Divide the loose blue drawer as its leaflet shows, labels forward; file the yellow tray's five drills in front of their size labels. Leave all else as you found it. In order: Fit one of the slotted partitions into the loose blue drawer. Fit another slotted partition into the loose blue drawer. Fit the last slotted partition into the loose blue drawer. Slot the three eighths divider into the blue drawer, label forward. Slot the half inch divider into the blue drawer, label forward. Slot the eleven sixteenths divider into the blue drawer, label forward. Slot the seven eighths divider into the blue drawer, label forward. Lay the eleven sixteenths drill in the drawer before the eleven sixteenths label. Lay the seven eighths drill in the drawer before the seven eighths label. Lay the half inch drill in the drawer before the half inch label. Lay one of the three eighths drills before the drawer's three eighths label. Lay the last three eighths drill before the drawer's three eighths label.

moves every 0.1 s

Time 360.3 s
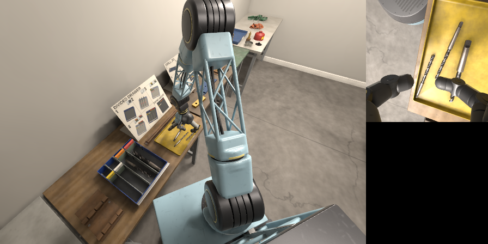C551 R510714401518598492410519538035t500466658i530625657m500524660r470624657e517542363

R500501500500500500500t500506500
R500499500t500505500
Ri500499500m500497499r500499501
R508505497500501500500t500502500i500500499m500497500r500501500
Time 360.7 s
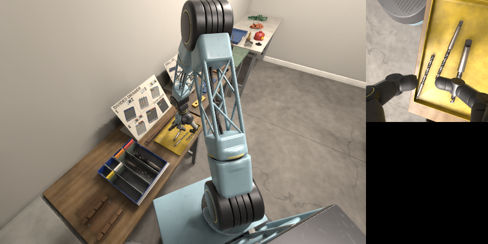C551 R510715401518598492410520540027t500473657i530624657m500523660r470624657e517542363

R521512490500502500500t500504500i500501499
R530518487500502501500t500502500i500501500m500497499r500499501
R531521487500502501500t500507497i500497503m500489495r500496504
R523522490500502500500t500501500i500499501m500500501r500501499
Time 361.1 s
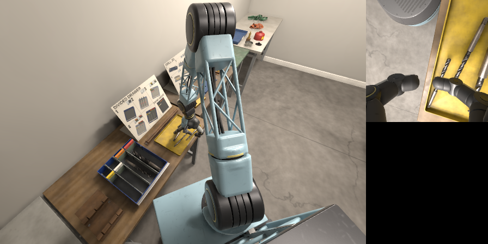C551 R520722396517598491412519543019t500476657i530624657m500518658r470622659e521545367

R510521495t500502499i500499501m500498499r500501498
R502515499t500499502i500502498m500506503r500503497
Rt500500501
R499502500r500500501
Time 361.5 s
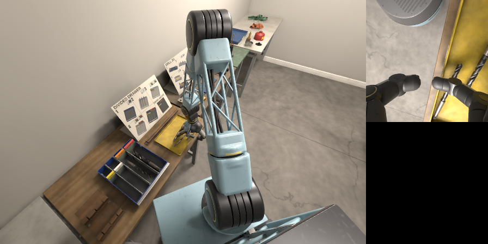C551 R523728395517598491412519543018t500477657i530625657m500519659r470625657e520549370

R496502502r500500501
R495501503
R496501502i500499501
R498498501
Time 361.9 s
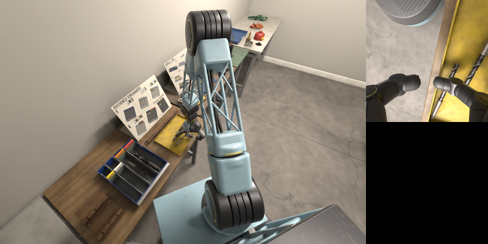C551 R522728396516598492412518543020t500477658i530625656m500521660r470624657e520550370

R500492500
R497487503500500500500i500499501
R488484510501500503500
R477489519503500506500
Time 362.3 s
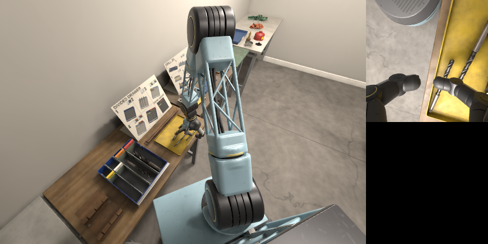C551 R520723398515599492412517544020t500477658i530624657m500521660r470624657e522546368

R467499528504500509500
R460506533505500510500
R459508534506500511500
R462507531505500511500
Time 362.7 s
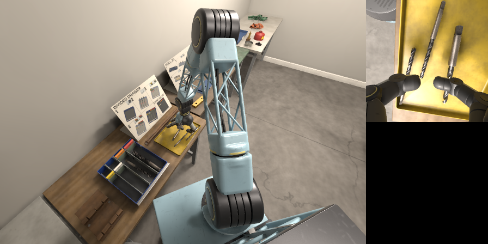C551 R503724411501600500410501544020t500477658i530624657m500521660r470624657e526550371

R468505527505500510500
R478504519504500507500
R490502508
hold
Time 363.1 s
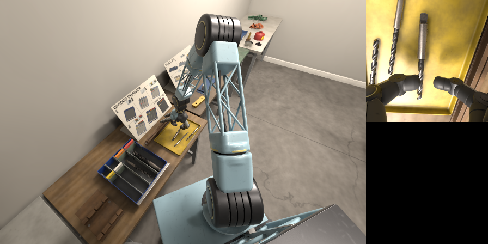C551 R493726419492600504411491544020t500477658i530624657m500521660r470624657e529554375

hold
hold
hold
R502510498500501501500
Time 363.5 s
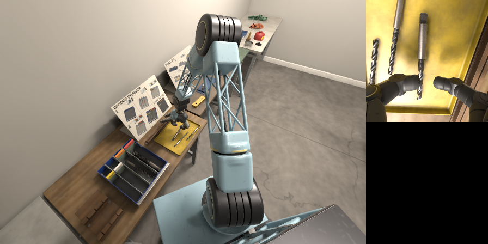C551 R493726419492600504411491544020t500477658i530624657m500521660r470624657e529554375

R504520496500502501500
R504523497
R501518498
R500510499
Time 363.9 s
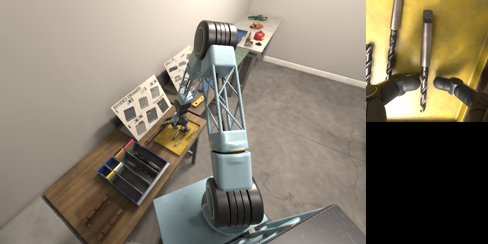C551 R494735418491599504411490545020t500477658i530624657m500521660r470624657e528560379

hold
hold
Rt500499501
hold
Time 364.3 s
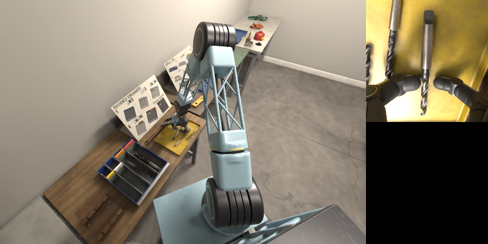C551 R494735418491599504411490545020t500477657i530624657m500521660r470625657e528560379

hold
Rt500501501m500498500
Rt500504501m500495500
Rm500495500
Rt500504500m500495500
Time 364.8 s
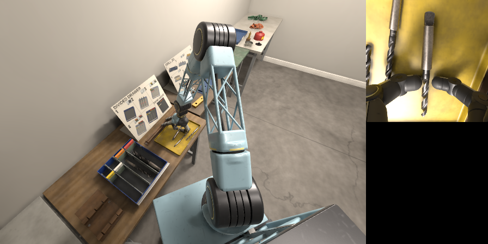C551 R494735418491599504411490545014t500480658i530624657m500517660r470625657e528560379

Rt500503500m500495500
Rt500503500m500495500
Rt500499500m500499500
Rt500504497i500497503m500491494r500497503
Rt500510494i500493506m500482488r500493506
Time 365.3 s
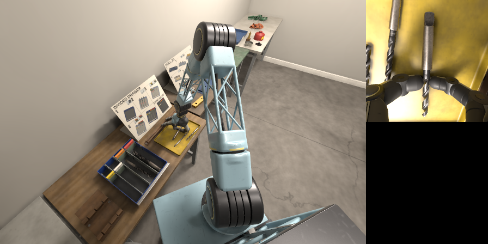C551 R494735418491599504411490545008t500482657i530624657m500514660r470624657e528560379

Rt500515491m500475483
Ri500493506m500478486r500493506
Rt500516491i500492506m500477486r500492506
hold
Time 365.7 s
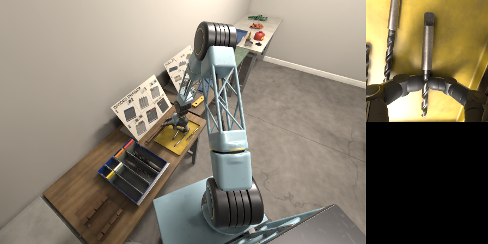C551 R494735418490599505412488545004t500483657i530621661m500511659r470621660e529560379

Rt500516491i500492506r500492506
R501501499i500492506m500476484r500492506
R501495499
R502486499
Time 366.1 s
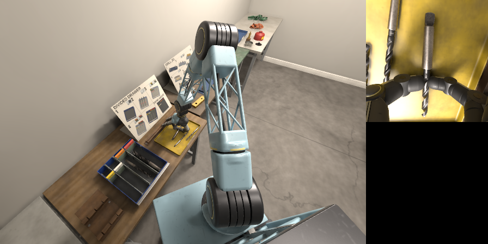C551 R494734418489599505412488545004t500484657i530615665m500511660r470616664e529559379

R501471500i500492505r500492505
R499456500i500492505r500492505
R499447498i500492505r500492505
R497446494499501499500i500492505r500492505
